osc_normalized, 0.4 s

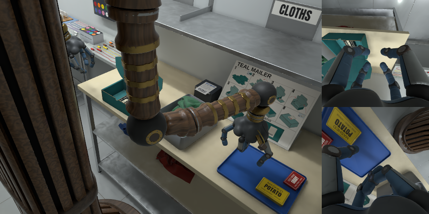R 463 -437 988, -1 1 -100, 3 100 1, 130, tips 0 -75 179, -26 0 112, 0 75 179, 16 0 145. L 387 462 1052, 34 -17 -93, -62 70 -35, 50, tips 0 35 179, 35 0 178, 0 -35 179, -35 0 179. Base. Camera -288 -615 1733, 62 49 -61, 65 -76 4

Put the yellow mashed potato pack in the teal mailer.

[0.014, -0.574, -0.078, 0.003, 0.002, -0.011, -0.33, 0.000, 0.000, 0.000, 0.000, 0.000, 0.000, 0.000, 0.000, 0.000, 0.000, 0.000, 0.000, 0.000, 0.000, 0.000, 0.000, 0.000, 0.000, 0.49, 0.000, 0.000, 0.000, 0.000, 0.000, 0.000, 0.000, 0.000, 0.000, 0.000, 0.000, 0.000, 0.000, 0.000, 0.000]
